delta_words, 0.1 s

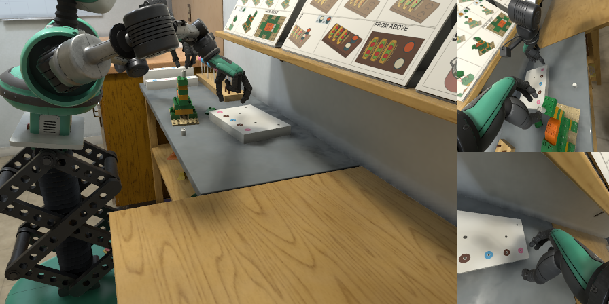R 8 313 1123, 1 100 0, 98 -1 -20, 53, tips 15 13 124, 24 81 126, 6 81 125, -10 40 66, -21 39 59. L -159 240 1304, 7 100 -4, -83 8 56, 30, tips 15 -24 124, 24 -69 125, 6 -70 125, -10 -42 59, -22 -41 53. Base. Camera 1267, -1 40 91, 100 1 0

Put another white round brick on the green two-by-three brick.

R down 1 open 1t500499500i500500500m500500500r500500500l500500499 L right 1 up 3 near 52 tipaway 1 cw 5 tipleft 2 open 6t500503500i500496500m500497500r500501504l501501504 B500500500
